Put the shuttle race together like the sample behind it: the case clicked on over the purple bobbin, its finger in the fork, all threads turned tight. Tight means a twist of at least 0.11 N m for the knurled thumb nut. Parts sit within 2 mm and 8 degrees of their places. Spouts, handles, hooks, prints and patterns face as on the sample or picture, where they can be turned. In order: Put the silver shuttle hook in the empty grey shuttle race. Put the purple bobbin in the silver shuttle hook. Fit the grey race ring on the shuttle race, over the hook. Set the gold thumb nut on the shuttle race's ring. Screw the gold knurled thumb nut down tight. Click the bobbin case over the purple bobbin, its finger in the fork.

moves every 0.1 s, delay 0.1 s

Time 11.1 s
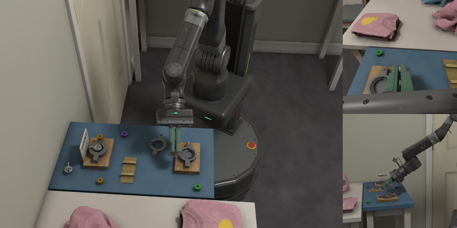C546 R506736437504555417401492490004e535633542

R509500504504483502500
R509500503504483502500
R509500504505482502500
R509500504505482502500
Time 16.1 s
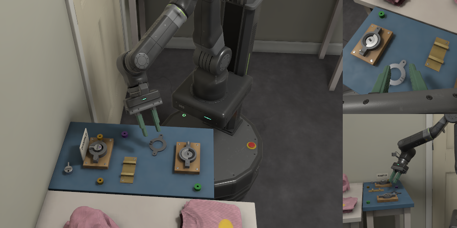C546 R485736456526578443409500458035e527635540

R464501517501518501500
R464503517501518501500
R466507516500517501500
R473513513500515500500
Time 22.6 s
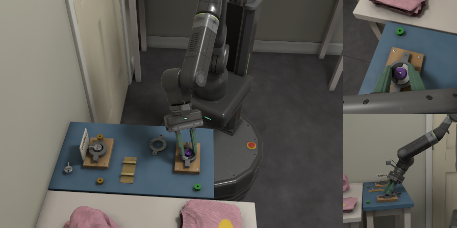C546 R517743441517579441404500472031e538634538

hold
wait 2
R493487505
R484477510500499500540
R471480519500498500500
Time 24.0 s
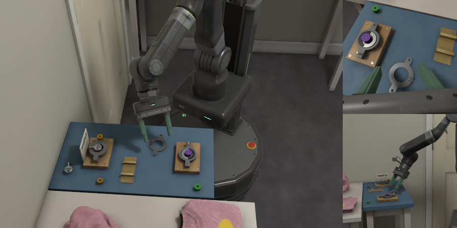C546 R492743456520580443406500467071e530634540

hold
hold
R500509500
R500519500
R500520500
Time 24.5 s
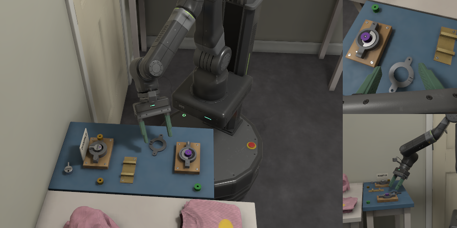C546 R492745456520580443405500467071e529635539

R501515500
R501508501
hold
hold
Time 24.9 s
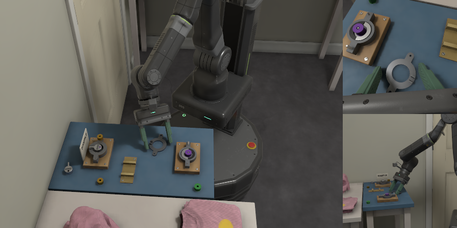C546 R492751456520580443406500467071e526636535

R500500500500500500482
R500499500
hold
hold
hold
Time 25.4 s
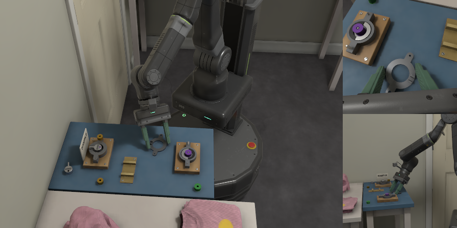C546 R492751456520580443405500467056e526636535

hold
R500499501500500500496
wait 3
R501486500500499500500
R503472499500497500500
R512466494500495500500
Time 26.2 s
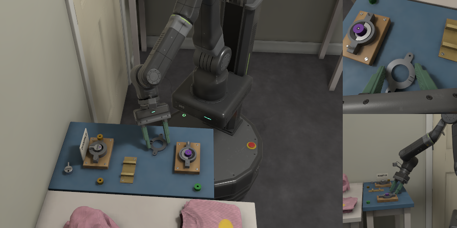C546 R492749456520580443406500467056e527635536

R522468488500494500500
R531477482500493500500
R536488479499493500500
R537497478499494500500
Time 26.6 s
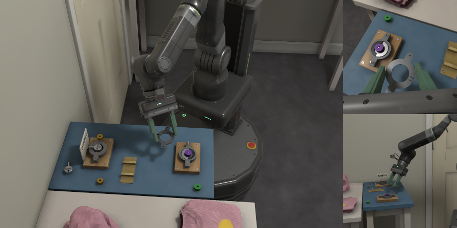C546 R501737451524580445409500459056e533634542

R535502480500494500500
R526507485500495499500
R517510490
R508508496499499500500
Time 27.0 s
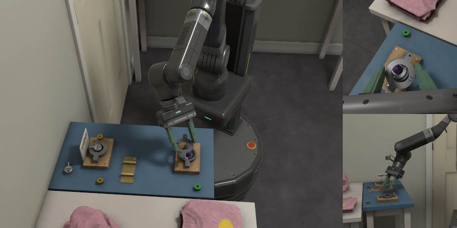C546 R515737443529580448413500451056e535634538

hold
R500499501
hold
hold
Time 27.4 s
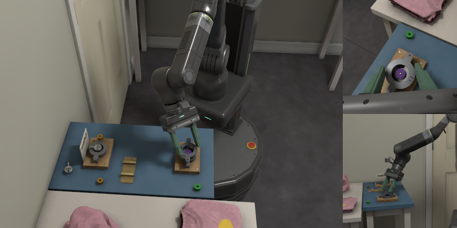C546 R517739441530580447413500450056e535634537

hold
R500500501
R500502501
R500503500
R500503500
R500503501
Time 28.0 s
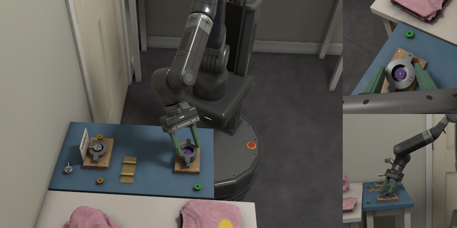C546 R517740441530580447413500450056e535635536

R500504501
R500504500
R500504500
R500504501
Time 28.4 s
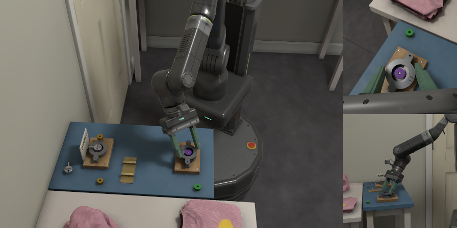C546 R517742441530580447413500450056e535635535

R500504501
hold
hold
hold
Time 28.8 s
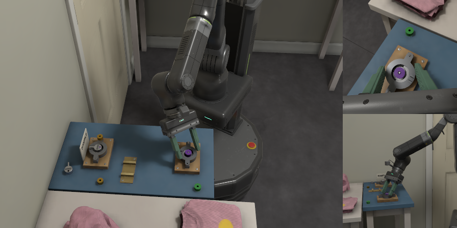C546 R517744441530580447413500450056e534635534

R501500501500500500512
hold
hold
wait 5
R492488498502497501500
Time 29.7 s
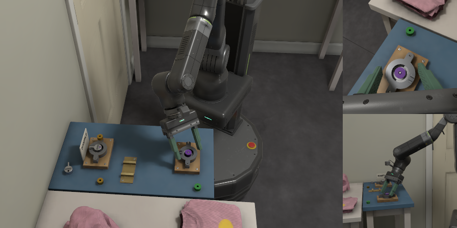C546 R517744441530580447413500450068e534635534

R483478496504493502463
R473480492506489504500
R464490490508487506500
R459497488509486507500
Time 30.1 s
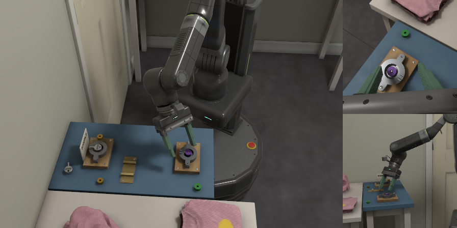C546 R510737439532583455418500442068e532636532

R459499488508486507500
R459500488507485507500
R459500489507485508500
R460500488506486509500
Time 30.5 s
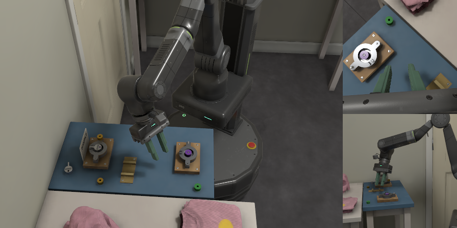C546 R492737434531591472433500426031e523642518

R460499488506486509500
R459500489505485509500
R459501489505485509500
R459500489504486510500
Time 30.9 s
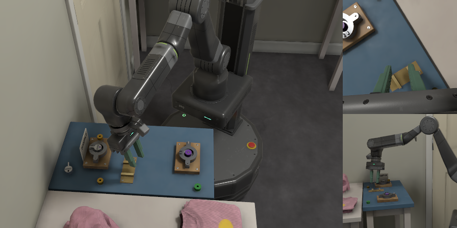C546 R475737428523596487451500413031e515650506

R459501489504486510500
R460504489503486510500
R462509489503486510500
R472514492502487509500
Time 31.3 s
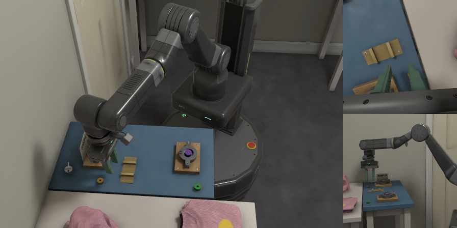C546 R457738423511599497471500404031e508660496

R483518496501490508500
R493512499500494505500
R499504500500498502500
hold
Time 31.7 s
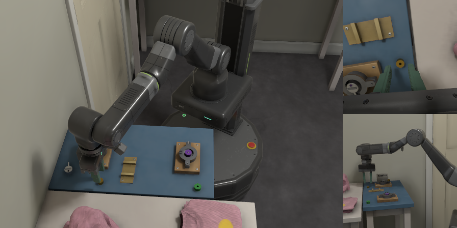C546 R448744421500600500485500401031e505666491

hold
hold
hold
R500508501
R500516501
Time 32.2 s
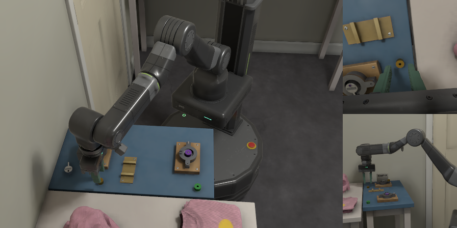C546 R448744421500600500485500401031e506666491

R500518500
R501513500
R501507501
hold
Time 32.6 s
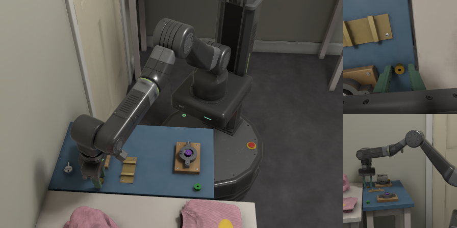C546 R448751421500600500485500401031e505667490

hold
R500500501500500500482
hold
hold
hold
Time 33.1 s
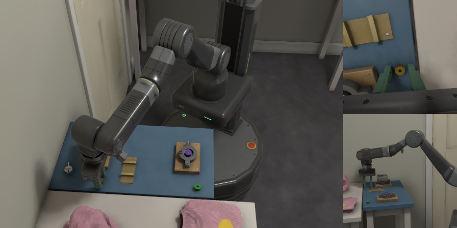C546 R448752421500600500485500401031e505668490

R501499500
hold
R501499501500500500494
R500499501
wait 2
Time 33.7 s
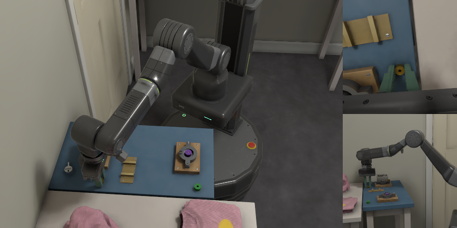C546 R448752421500600500485500401017e505668490

hold
R502482502500496500500
R506467503500491500500
R517463509500486500500
R529470514500483500500
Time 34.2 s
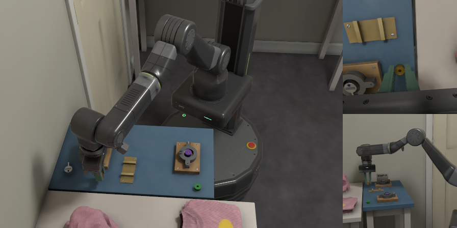C546 R450743422500600500494500400017e506665491

R538480518500482500500
R542490520500481500500
R544497521500481500500
R544498521500482499500
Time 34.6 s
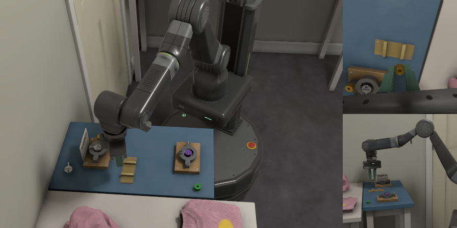C546 R466736429499600500522500402017e516653501

R544499521500482499500
R543499521500481500500
R543499521500481500500
R544499521501482500500
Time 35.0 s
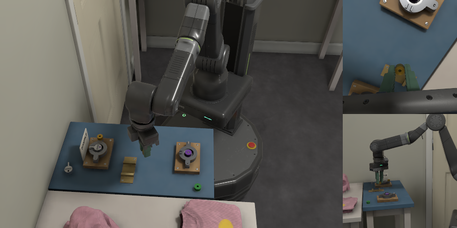C546 R485736438500600499548500412017e527644512

R544499521501482500500
R543499521500481499500
R542500521500481499500
R541503520500482500500
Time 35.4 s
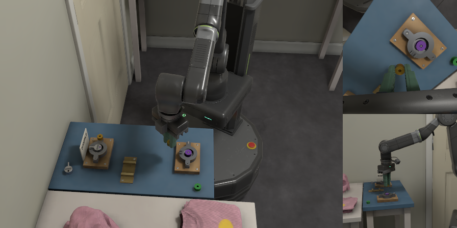C546 R504736447500600500571500429017e535638523

R534507516500486500500
R524510511500487499500
R512507506500474499500
R503502503500458500500
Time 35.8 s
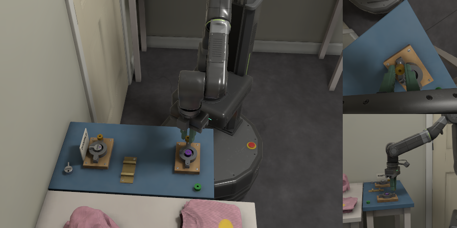C546 R517740453500600500586500449017e540636530

R500500501500450500500
R500500500500449500500
R500499500500449500500
R500499501500449500500
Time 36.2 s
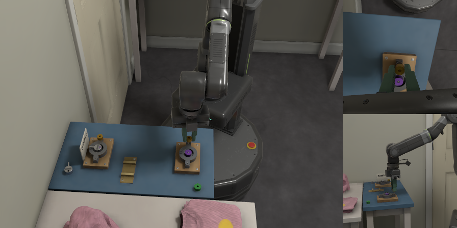C546 R517740453500600500598500519017e541636530

R500499501500449500500
R500500501500448500500
R500499501500448500500
R500499501500449500500
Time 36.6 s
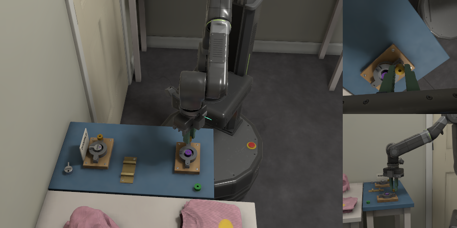C546 R517740453500600500557500582017e541636530

R500499500500449500500
R500500500500448500500
R500500501500448500500
R500499501499449500500
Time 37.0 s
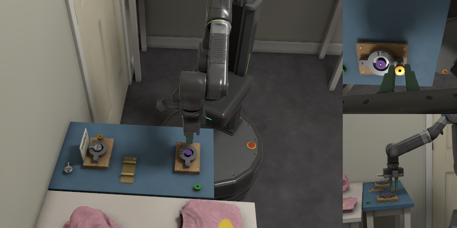C546 R517740453500600500484500599017e541636530

R500499501499449500500
R500499501500449500500
R500500501500448500500
R500500500500452500500
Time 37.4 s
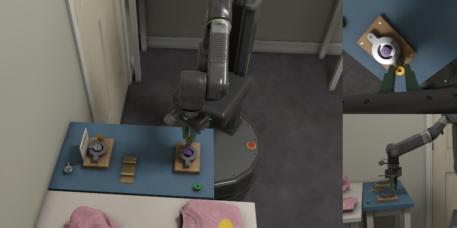C546 R517740453500600500420500560017e541636530

R499499501500470500500
R500499501500489500500
hold
hold
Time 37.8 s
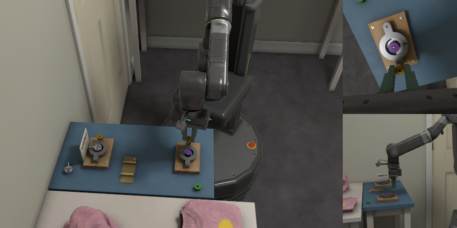C546 R517740453500600500404500528017e541636530

hold
R499501500
R499502500
R500504501
R500505501
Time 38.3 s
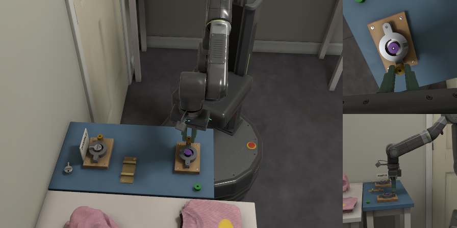C546 R517741453500600500404500528017e541636530

R500505501
R500504501
hold
hold
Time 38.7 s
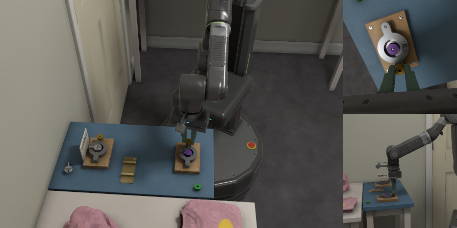C546 R517743453500600500404500528017e541636529

R501499501500523500500
R501499501500546500500
R501499501500555500500
R501499501500556500500
